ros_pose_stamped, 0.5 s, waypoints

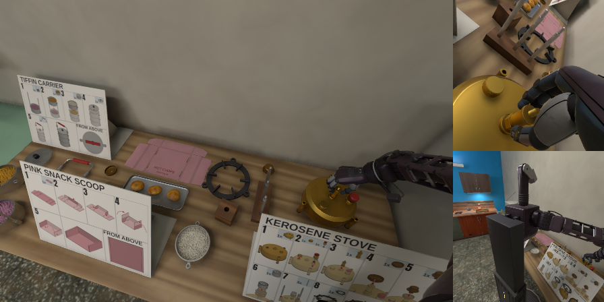R 425 -401 128, 0 0 -100, 42 91 0, 19, tips 12 22 104, 20 53 105, 5 53 105, -8 34 55, -18 33 50. Base. Camera 126 -11 757, 62 -5 -78, -8 -100 0
pose: {position: {x: 0.4249, y: -0.4013, z: 0.1281}, orientation: {x: -0.215, y: -0.977, z: 0.000, w: 0.003}}
gripper: {position: 0.0188}
thumb: {thumb_x: 0.0124, thumb_y: 0.0216, thumb_z: 0.1042}
index: {index_x: 0.0201, index_y: 0.0534, index_z: 0.1050}
middle: {middle_x: 0.0053, middle_y: 0.0525, middle_z: 0.1050}
ring: {ring_x: -0.0083, ring_y: 0.0336, ring_z: 0.0555}
little: {little_x: -0.0175, little_y: 0.0328, little_z: 0.0497}
base: {forward: 0.0000, left: 0.0000, turn_left: 0.000}

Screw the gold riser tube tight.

pose: {position: {x: 0.4254, y: -0.4012, z: 0.1272}, orientation: {x: -0.464, y: -0.886, z: -0.002, w: 0.004}}
gripper: {position: 0.0071}
thumb: {thumb_x: 0.0134, thumb_y: 0.0314, thumb_z: 0.1022}
index: {index_x: 0.0191, index_y: 0.0483, index_z: 0.1037}
middle: {middle_x: 0.0053, middle_y: 0.0474, middle_z: 0.1036}
ring: {ring_x: -0.0083, ring_y: 0.0336, ring_z: 0.0535}
little: {little_x: -0.0175, little_y: 0.0328, little_z: 0.0482}
base: {forward: -0.0001, left: -0.0004, turn_left: 0.000}
